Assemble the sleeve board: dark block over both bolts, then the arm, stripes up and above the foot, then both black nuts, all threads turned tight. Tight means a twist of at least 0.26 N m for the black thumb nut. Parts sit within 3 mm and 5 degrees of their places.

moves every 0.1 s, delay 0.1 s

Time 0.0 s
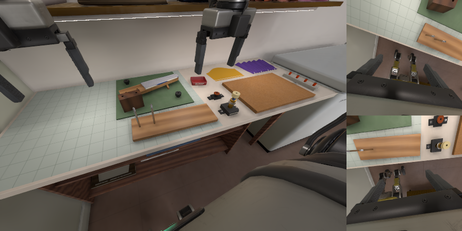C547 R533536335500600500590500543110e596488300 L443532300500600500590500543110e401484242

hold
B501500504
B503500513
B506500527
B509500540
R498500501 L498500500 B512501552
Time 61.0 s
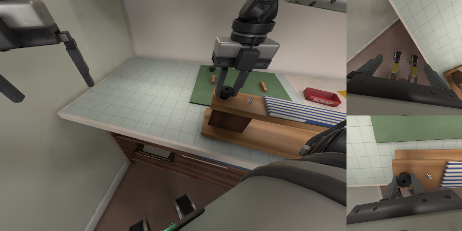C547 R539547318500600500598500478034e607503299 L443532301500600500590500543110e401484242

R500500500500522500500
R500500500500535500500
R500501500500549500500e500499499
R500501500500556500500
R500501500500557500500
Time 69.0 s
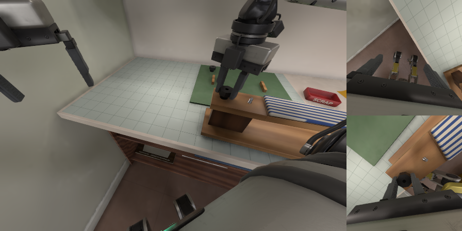C546 R539547318500600500553500416034e607502298 L443532301500600500590500543110e401484242

R501505500500529500500
R501505500500529500500
R501505500500529500500
R501505500500529500500e501502500
R501505500500529500500e501503501
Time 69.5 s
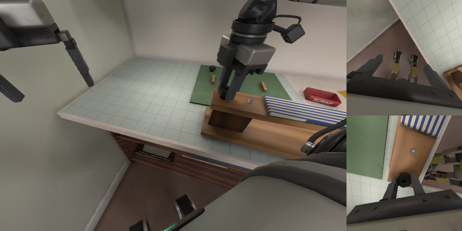C547 R539547318500600500503500400034e607500297 L443532301500600500590500543110e401484242

R501505500500529500500
R501505500500528500500
R501505500500528500500
R501505500500529500500
R501505500500529500500
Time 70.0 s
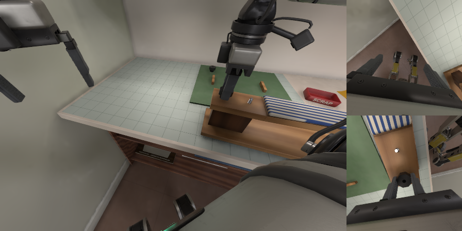C546 R539547318500600500457500410034e607499296 L443532301500600500590500543110e401484243

R501505500500529500500
R501505500500529500500
R501505500500529500500
R501505500500529500500e501500499
R501505499500528500500e500500499
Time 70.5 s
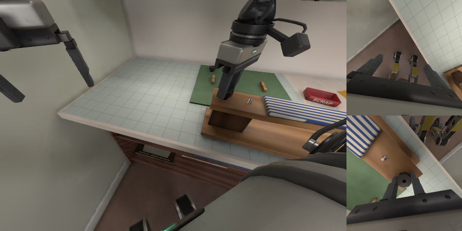C546 R539547318500600500414500449034e607497295 L443532301500600500590500543110e401484242

R501505499500528500500e500500499
R501505499500529500500
R501505499500529500500
R500505499500529500500
R500505499500529500500
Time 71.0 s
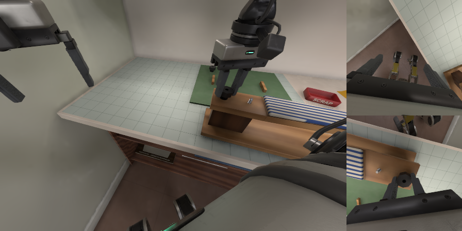C547 R539547318500600500400500495034e607494293 L443532301500600500590500543110e401484242

R500505499500528500500
R500505499500528500500
R500505499500529500500
R500505499500529500500e499497498
R500505499500529500500
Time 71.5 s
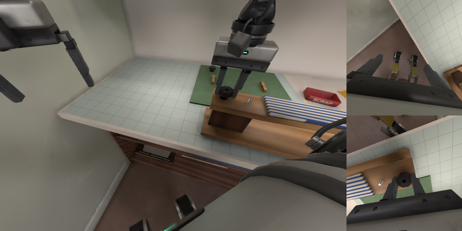C547 R539547318500600500411500546034e606491291 L443532301500600500590500543110e401484242

R500505499500528500500
R500505499500528500500
R500505500500529500500
R500505500500529500500
R500505500500529500500
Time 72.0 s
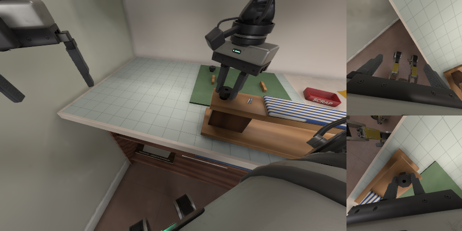C546 R539547318500600500451500587034e604486288 L443532301500600500590500543110e401484243

R500505500500529500500
R500505500500529500500e496493496
R500505500500527500500
R500505500500517500500
hold
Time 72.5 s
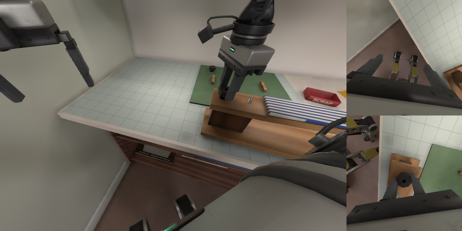C546 R539547318500600500491500600034e602482285 L443532301500600500590500543110e401484243

hold
R500500501500500500500
hold
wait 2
R500500500500500500513
hold
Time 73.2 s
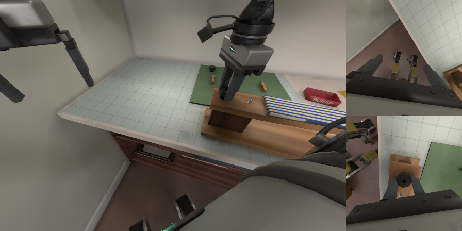C547 R539547318500600500492500600047e602482285 L443532301500600500590500543110e401484242

hold
hold
R500501500500498500500
R500501500500481500500
R500500499500461500500
R500500500500450500500
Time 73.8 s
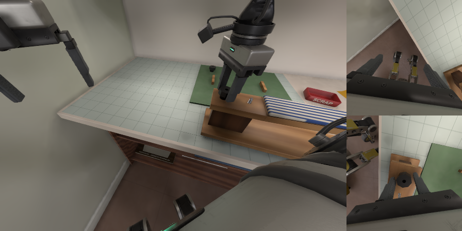C547 R539547318500600500473500596047e604485287 L443532301500600500590500543110e401484242

R500500500500447500500
R500500500500447500500e505517512
R500500500500447500500
R500500500500446500500
R500500500500446500500
